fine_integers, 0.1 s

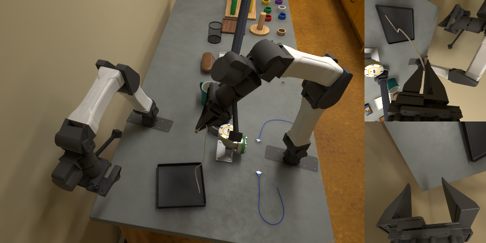R 398 -294 115, -1 5 -100, 1 100 5, 75. L 280 -26 322, 13 -59 -80, 16 -78 60, 6. Camera 731 72 882, -62 -20 -76, -32 95 0
39787,-29433,11486,-209,-31283,-785,7500,27997,-2637,32194,24816,2584,923,622

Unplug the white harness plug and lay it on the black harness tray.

39788,-29428,11487,-207,-31284,-785,7500,28572,-3079,32240,24776,2586,927,0
